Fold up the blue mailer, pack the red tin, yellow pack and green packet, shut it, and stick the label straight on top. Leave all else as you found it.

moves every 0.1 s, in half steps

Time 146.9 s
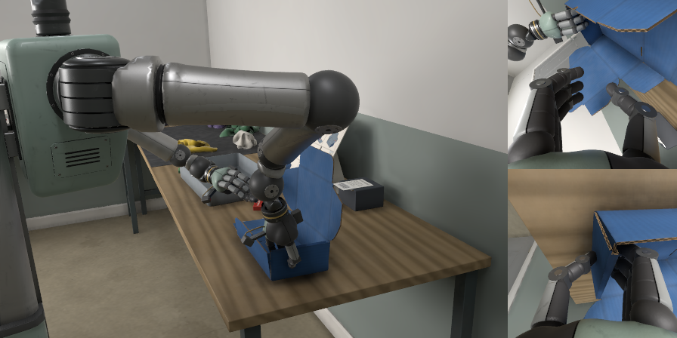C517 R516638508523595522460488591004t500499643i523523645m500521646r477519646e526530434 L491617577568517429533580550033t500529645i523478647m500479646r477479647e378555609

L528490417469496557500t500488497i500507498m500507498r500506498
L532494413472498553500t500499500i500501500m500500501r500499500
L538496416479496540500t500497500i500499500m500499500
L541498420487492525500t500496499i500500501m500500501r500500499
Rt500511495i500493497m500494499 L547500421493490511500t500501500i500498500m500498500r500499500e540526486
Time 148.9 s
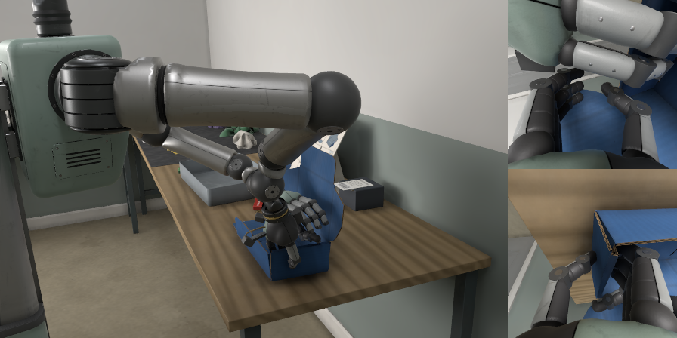C517 R516638507522595522460488591004t500499643i523523645m500521646r477519646e526530434 L531620513556528422501594534026t500523645i523479646m500479647r477479647e422568590

hold
L500500500
R498498498 L500502500
R496496498
hold
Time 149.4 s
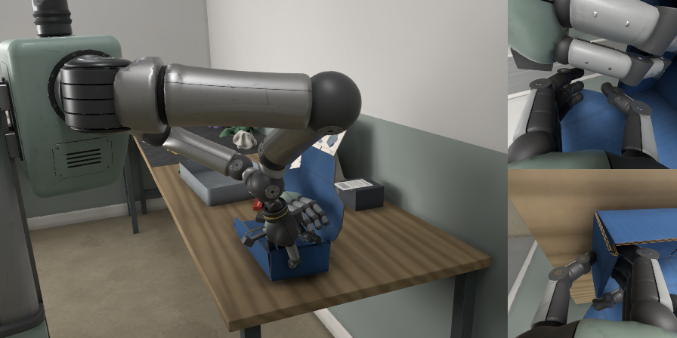C517 R516638507522595522460488591004t500499643i523523645m500521646r477519646e526530434 L532621513556528422501594534026t500523645i523479646m500479647r477479647e422569590

Rt500509496i500491497
R498498498
L498500502500502500500
R498504500t500507497i500493497m500496499r500489496 L498510500500510500500
R498510500t500505498i500495498m500498500r500490497 L498522496500520500500
R498510500r500491497 L500524496500518500500
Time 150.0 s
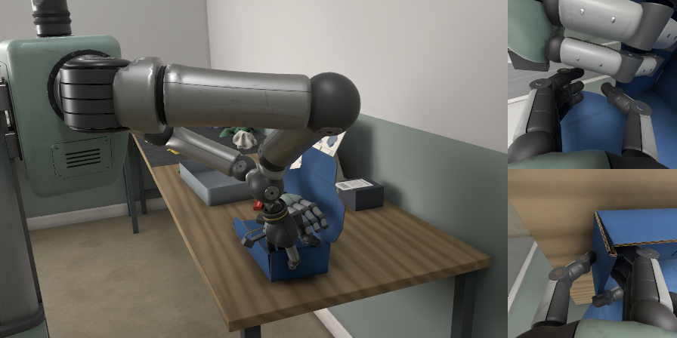C517 R516639507522595522460489591005t500499644i523523645m500521646r477519646e526531434 L531623513550527418504594534025t500522644i523479646m500479647r477479647e426568588

Rt500505498i500496499m500499500 L498520500
Rt500504498i500496499r500493498 L496520502t500505501
R498498500i500497499 L496522502t500508502
L494526499500500502500t500512504
Rr500494498 L494530499t500515505
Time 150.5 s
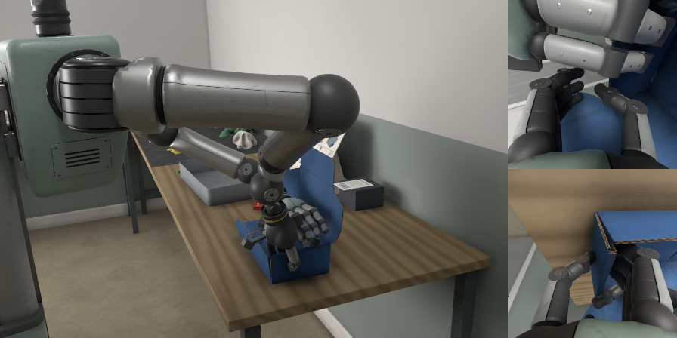C517 R516640507523595522460488591006t500498644i523523645m500522647r477519647e526531434 L532626513547527416506594534014t500511641i523479646m500479647r477479647e428568585

Rt500506498i500495499m500498499r500492497 L492532501t500519506
L492536501t500524507
Rt500507497m500497499r500491497 L490540501t500529507
Rt500509496i500494498m500496499 L490544501t500534508
Rr500490497 L490542501t500538508
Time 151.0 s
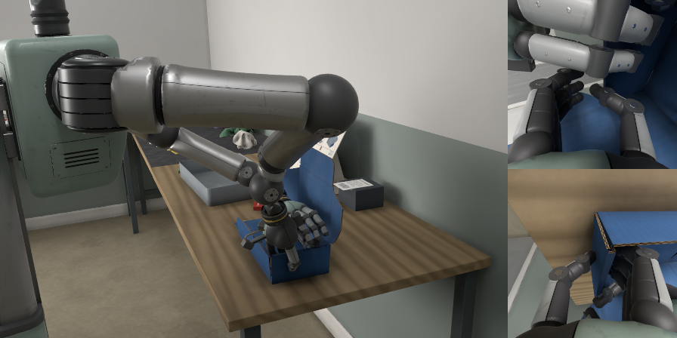C517 R516640507523595522460488591006t500498644i523523645m500521646r477519647e526531434 L532628514547526416507594533008t500505638i523479646m500479647r477479647e429569584

Ri500493498 L490540501t500543509
Lt500547509
Lt500552508
Lt500553508
Lt500553508
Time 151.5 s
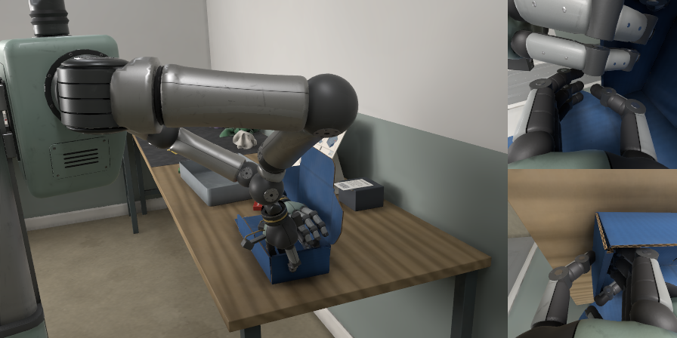C517 R516640507523595522460489591006t500498645i523523645m500521646r477518647e526531434 L532628514547526416507594533010t500507638i523479646m500479647r477479647e429569584

Rt500511495i500493498m500496499 L490538499t500551508i500501500m500501500r500501500
Rt500519489i500488496m500491498r500486495 L490522499t500554507i500498500m500497500r500497500
Rt500523486i500486495m500489497r500484494 L492500499t500557505i500494500m500494500r500494500
Rt500524485i500486495 L494480499t500557502i500490500m500490500r500490500
Ri500486495 L493470505t500555498i500488500m500489500r500489500
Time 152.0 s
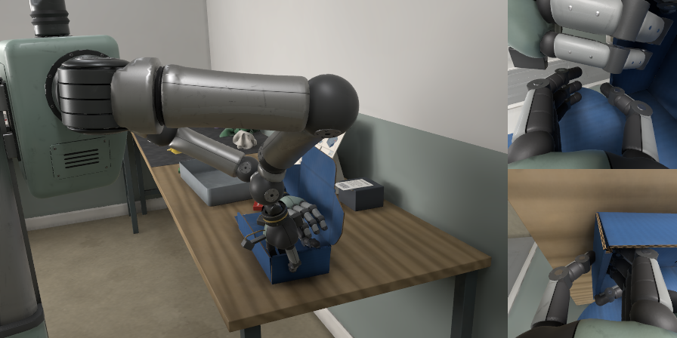C517 R516640507523595522460488591004t500498644i523522645m500520646r477517646e526531434 L531623514546527416506594533034t500526644i523474646m500474647r477474647e428567587

Rr500484494 L482472532t500550495i500488500m500488500r500488500
Rt500522486m500489496 L469478563t500543493i500488500m500488500r500488500
R502498498500496500500t500518490i500487496m500491497r500484494 L455478577t500522496e456470547
R502498498500490500500t500515492i500489496m500493498r500486495 L453464575500502498500t500485502
R502498498500486500500r500487495 L446472562517508490500t500473504
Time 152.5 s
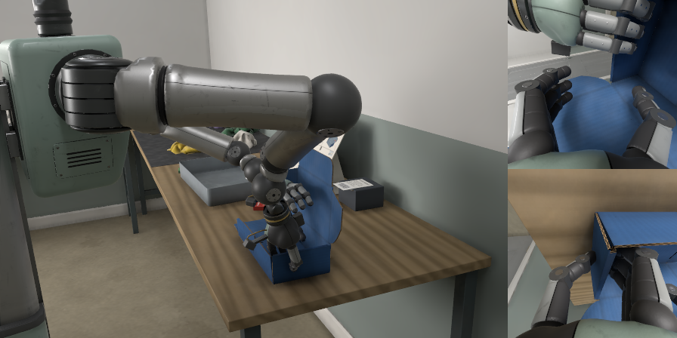C517 R516640507522595523457488589004t500499644i523523645m500520647r477518647e526531433 L523615529546528416505594534092t500569642i523460647m500460647r477460647e417560598

R504498498500486500500r500486495 L440480545537514480500t500474503
R506498499502486500500t500515492r500487495 L437482539547518475500t500484501
R506500497502486500500 L435484537551520476500
R506500499500486500500 L435484537551520476500t500496500
R504498500500488500500 L436484535549520475500
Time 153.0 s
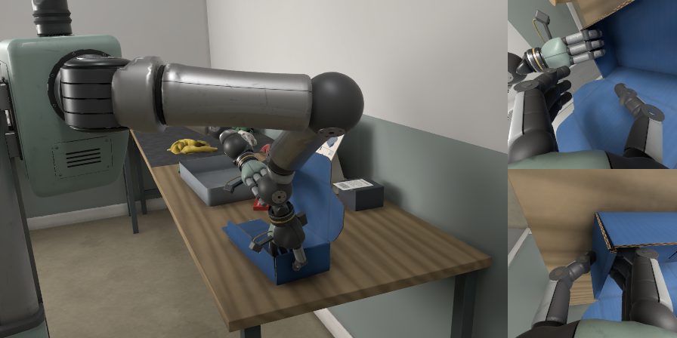C517 R518640507518595526445488583004t500499644i523523645m500521647r477518647e527530430 L506611541543552426530568566067t500544645i523459646m500459647r477459647e405543610

R502498500500492500500 L433486537551520476500
L433486537551520476500
L438488535551520476500
L443490538551522478500
L455496543550524484500e473464507
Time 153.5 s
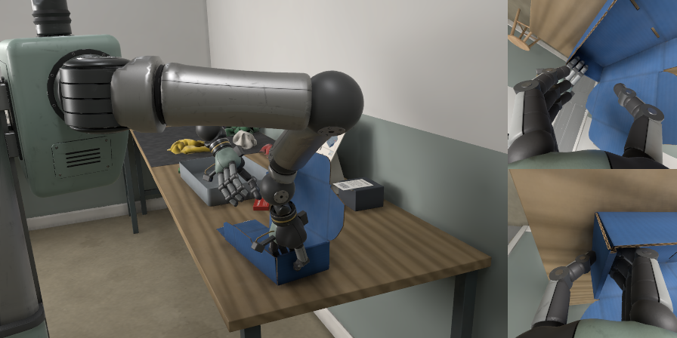C517 R518640507518595526442488581004t500499644i523523645m500521647r477518647e527529429 L489609552546573449556521580066t500543645i523459646m500459647r477459647e389531615

L470502547550526490500e496462504
L480508550551528496500e516472500
L488512551551530498500e524474499
L494508534534520500500e520486498
L497502512e516498498
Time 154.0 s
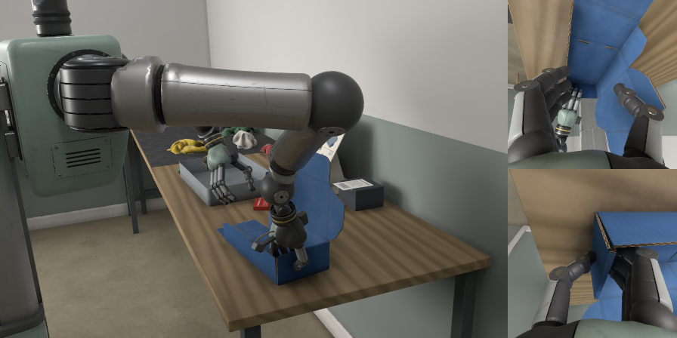C517 R519640507518595526442488581004t500499644i523523645m500521647r477518647e527530429 L484611565541587473574486566066t500543645i523459646m500459647r477459647e390524616

L498500500504500500500e510496499
Le508496499
hold
Rt500512494i500490496m500494498r500489496
Rt500505498i500496499m500498500r500495499
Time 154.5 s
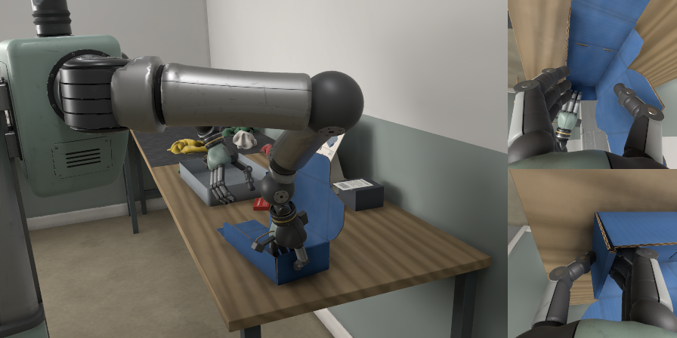C517 R519640507518595526442488581004t500499644i523523645m500521647r477518647e527529429 L484611566541588474574485566066t500543645i523459646m500459647r477459647e391523616

Rt500499500i500501500m500501500r500501500
hold
Ri500501500m500501500
Rt500499500r500501500
Rt500498500i500502500m500502500r500502500
Rt500492499i500507500m500505499r500506499
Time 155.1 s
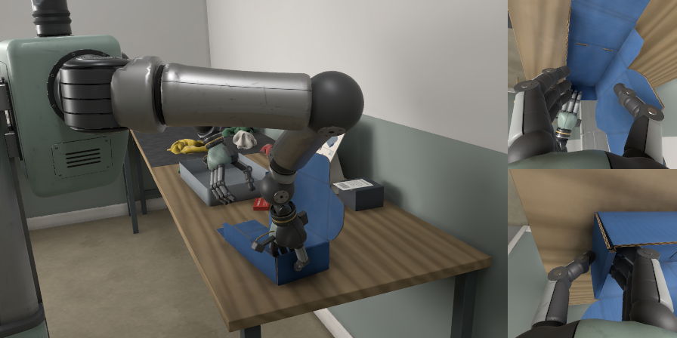C517 R519640507518595526442488581009t500496645i523525645m500523647r477521647e527529429 L484611566541588474574485566066t500543645i523459646m500459647r477459647e391523616

Rt500483499i500512500m500508499r500508499
Rt500478500i500514501m500511500r500510500
Rt500478500i500513501m500512500r500511500
Rt500482501i500513501m500512500r500511500
Rt500485500i500512500m500512500r500512500
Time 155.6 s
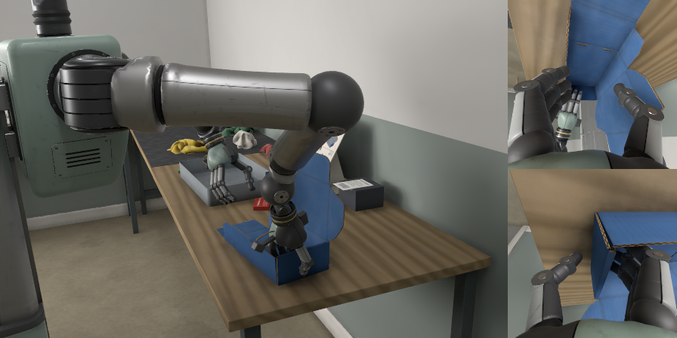C517 R519640507517595526442488581046t500473645i523542647m500536647r477533647e527529429 L484611566541588474574485566066t500543645i523459646m500459647r477459647e391523616

Rt500488500i500510500m500510500r500510500
Ri500505500m500506500r500505500
Rm500501500
Ri500499500m500499500r500499500
Ri500498500m500498500r500498500
Ri500497500m500497500r500497500
Ri500497500m500497500r500497500
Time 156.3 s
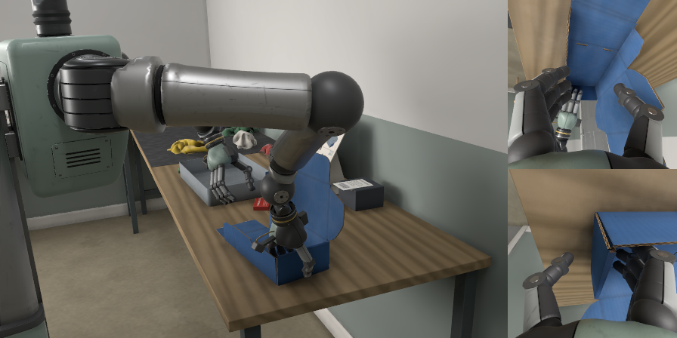C517 R519640507517595526442488581064t500461645i523549647m500543647r477540647e527529429 L484611566541588474574485566066t500543645i523459646m500459647r477459647e391523616

Ri500497500m500496500r500497500
Ri500497500
Ri500497500m500497500
Ri500496500m500497500
hold
Ri500496500
hold
R498476498i500497500
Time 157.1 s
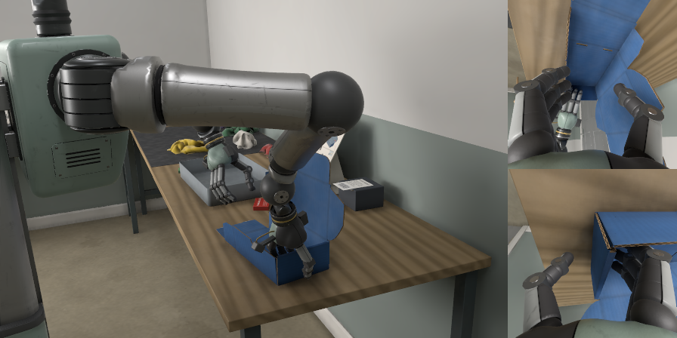C517 R518639507517595526442488581059t500461645i523542647m500538647r477538647e527529429 L484611566541588474574485566066t500543645i523459646m500459647r477459647e391523616

R496450498i500497500e502466496
R496434500500498500500i500496500e502454496
R494434499498496500500
R493442511492480503500
R493452527481458504500
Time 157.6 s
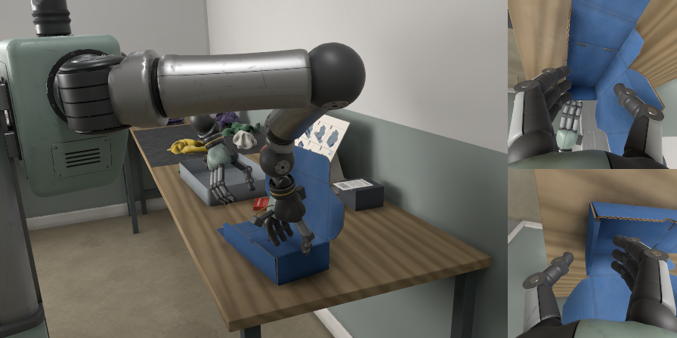C517 R517623509514596524434491574059t500461645i523538647m500538647r477538647e527519429 L484611565541588474574485566066t500543645i523459646m500459647r477459647e391523616

R493468540475446505500
R493478543473442505500e488468585
R493486541475440503500e481468590
R493488540477440503500
R492496535480438502500
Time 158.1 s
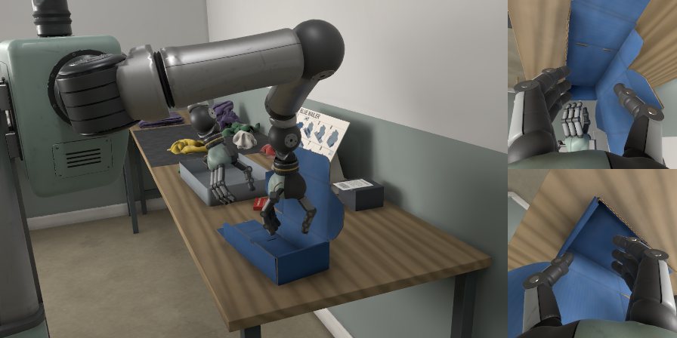C517 R515619520502600505404500528059t500461645i523538647m500538647r477538647e523510450 L484611566541588474574485566066t500543645i523459646m500459647r477459647e391523616

R495508530486438500500
R495522526492438501500
R497530522498436502500
R498534520500436500500
R498534518500438498500e481506540
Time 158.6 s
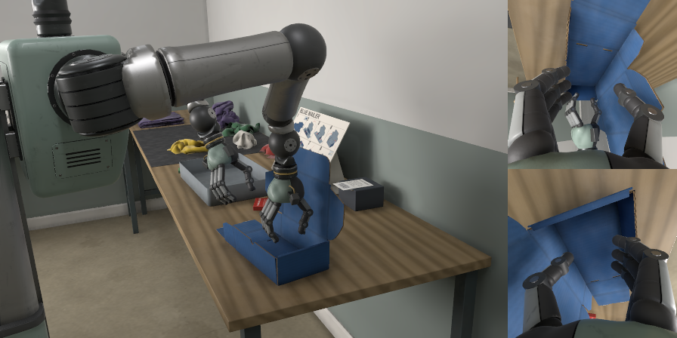C517 R515626527500600500405500469059t500461645i523538647m500538647r477538647e518511465 L484611566541588474574485566066t500543645i523459646m500459647r477459647e391523616

R497522512502458498500
R498506504502484500500
hold
hold
hold
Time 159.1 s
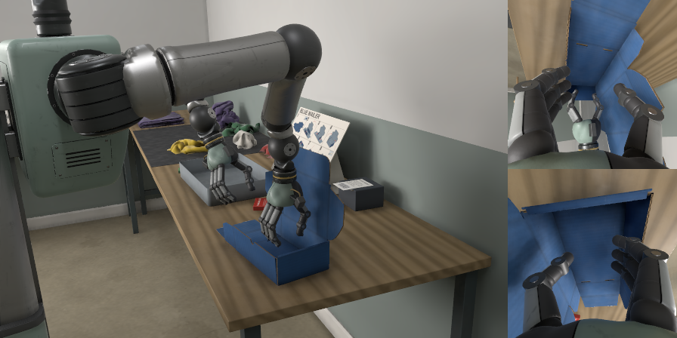C517 R514628529500600500410500457059t500461645i523538647m500538647r477538647e516511468 L484611566541588474574485566066t500543645i523459646m500459647r477459647e391523616

hold
hold
R498498496
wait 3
R500530498500496500500
R500562498500494500500
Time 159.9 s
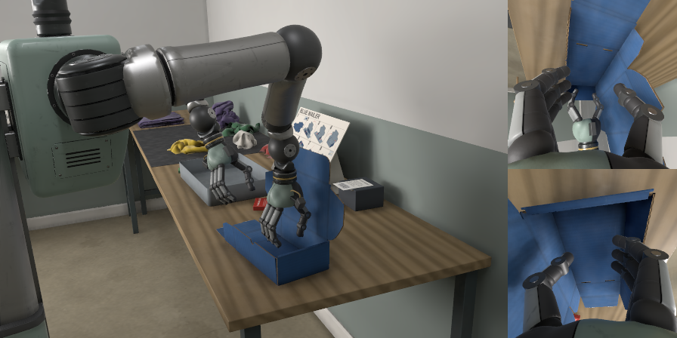C517 R514631528500600500410500456059t500461645i523538647m500538647r477538647e516513468 L484611566541588474574485566066t500543645i523459646m500459647r477459647e391523616

R498566496500496500500e499556512
R498552498e500556504
R498542498e498548502
R500532498e495532506
R498526496
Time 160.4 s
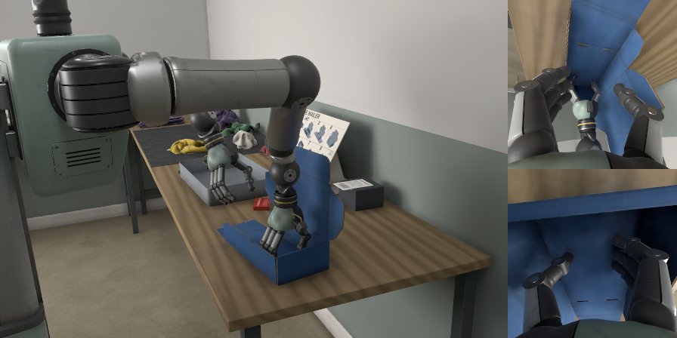C517 R515645528500600500411500454059t500461645i523538647m500538647r477538647e516526470 L484611566541588474574485566066t500543645i523459646m500459647r477459647e391523616

R498520498 L504498500
R498522498 L529502513498502502500
R498528498 L559506529494502503500
L574508537494502503500
R498528498r500501501 L576512539494504501500
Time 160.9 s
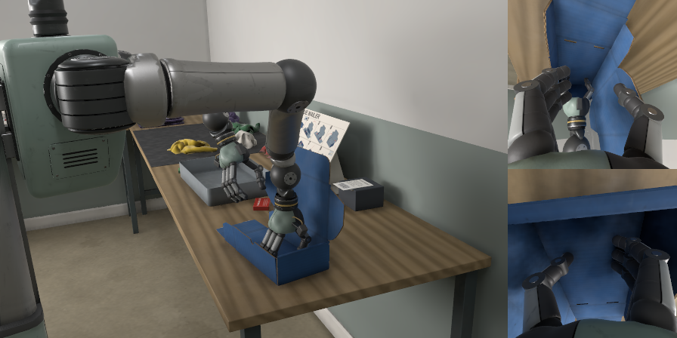C517 R515646528499600500411499454059t500461644i523537646m500537646r477537646e515527471 L494612571539587471575488565066t500543645i523459646m500459647r477459647e399524614

L565514546490506501500
R498528496t500499501i500500501m500500501 L548520556488510499500
L516534572482518496500
Rt500498501 L487554581479524493500
Ri500500502 L480574568479522493500
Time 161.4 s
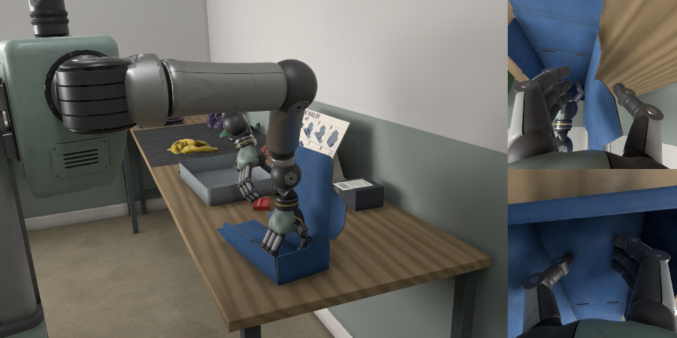C517 R515646528499600500411499454059t500462644i523538646m500538646r477538646e515527471 L502621587535581453583495555065t500542645i523459646m500459647r477459647e408529612

Rm500499502 L487590543482518496500
Rt500497502i500499502r500500502 L501590510486514498500
L510576483492508499500
L511544453496504500500
R496530496r500499501 L502514434
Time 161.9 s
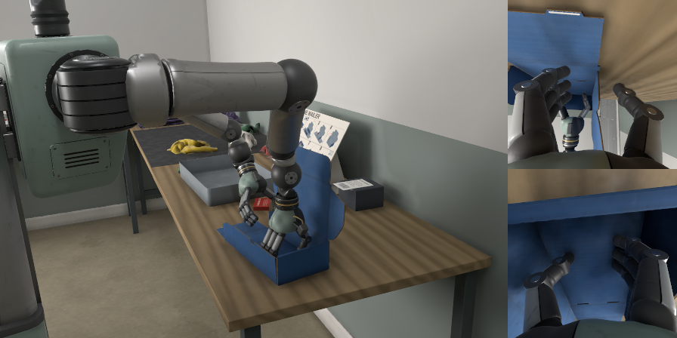C517 R515646529499600500411499454058t500462645i523538647m500538647r477538647e515527471 L502641588530574440589500545065t500542645i523459646m500459647r477459647e419543605

Rt500496501 L471500434e458492519
L444500445
Rt500495501 L451498438
L472500426502500500500
Rt500495500 L505498422508500501500t500498500
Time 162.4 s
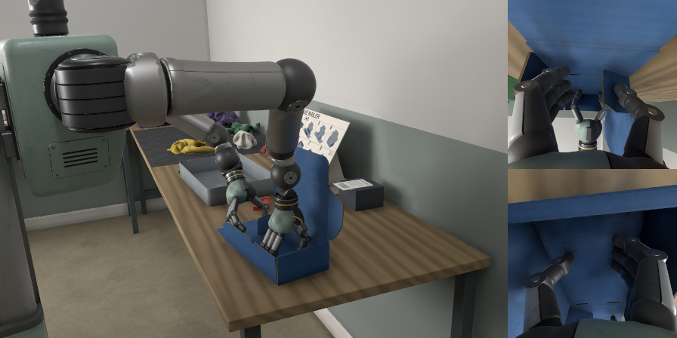C517 R515646528499600500411499454058t500462645i523538647m500538647r477537647e515527471 L492641570531575441589498545067t500544645i523459646m500459647r477459647e407542610

Ri500499500m500499500 L529498425512500501500
L541498442514500500500t500497500
L545500461514500500500
L545500473512500499500
Ri500500501r500501501 L538500486510500497500
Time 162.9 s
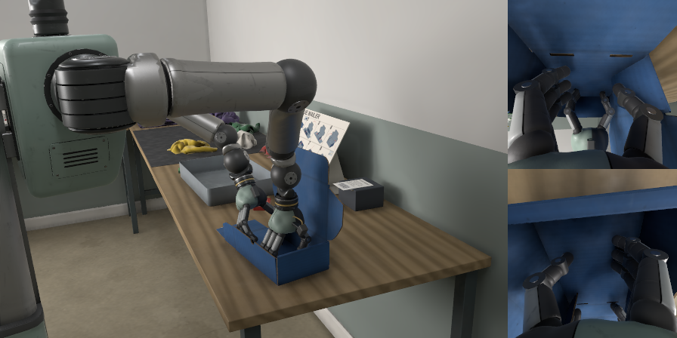C517 R514646528499600500411499454059t500461645i523537646m500537647r477537647e515527471 L502641556531581451589493545064t500541645i523459646m500459647r477459647e416543606

L497500512502500500500
Rt500495501m500500501 L455498537492502501500t500501500
L437500559486500502500
L436502569486500502500
L443502576490500501500t500501500e454486519
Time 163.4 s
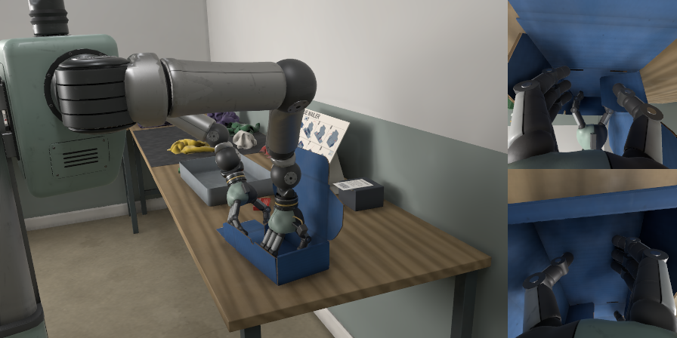C517 R514646528499600500411499454059t500461645i523537647m500537647r477537647e515527471 L492641567531578446589496546065t500541645i523459646m500459647r477459647e406542610

Ri500501501 L448502583492502501500t500501500
Rr500501501 L454500587492502501500
Rm500501501 L457500580492500501500
L472500549
Rr500502501 L492500515498500500500
